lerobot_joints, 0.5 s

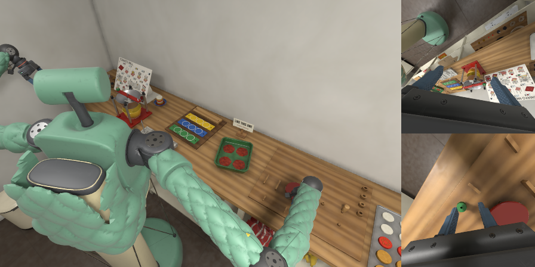R joints 91 134 -110 106 -96 72 -143, 126 -901 65, 0 1 -100, 90 44 0, 46. L joints 110 99 -89 110 116 -97 -56, 518 638 423, 12 -41 -91, 96 28 0, 110. Torso joints 761. Base. Camera -454 -516 1098, 70 13 -70, 17 -99 -1
{"right_j1.pos": 90.9, "right_j2.pos": 134.0, "right_j3.pos": -109.7, "right_j4.pos": 106.0, "right_j5.pos": -95.8, "right_j6.pos": 72.0, "right_j7.pos": -143.2, "right_grip.pos": 42, "left_j1.pos": 110.2, "left_j2.pos": 98.7, "left_j3.pos": -89.4, "left_j4.pos": 109.7, "left_j5.pos": 116.5, "left_j6.pos": -97.3, "left_j7.pos": -56.2, "left_grip.pos": 100, "t1.pos": 760.7, "forward.pos": 0.0, "left.pos": 0.0, "turn_left.pos": 0.0}

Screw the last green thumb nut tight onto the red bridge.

{"right_j1.pos": 91.3, "right_j2.pos": 134.1, "right_j3.pos": -110.3, "right_j4.pos": 103.5, "right_j5.pos": -95.5, "right_j6.pos": 71.6, "right_j7.pos": -147.7, "right_grip.pos": 42, "left_j1.pos": 110.2, "left_j2.pos": 98.7, "left_j3.pos": -89.4, "left_j4.pos": 109.7, "left_j5.pos": 116.4, "left_j6.pos": -97.2, "left_j7.pos": -56.2, "left_grip.pos": 100, "t1.pos": 762.0, "forward.pos": 0.0, "left.pos": 0.0, "turn_left.pos": 0.0}
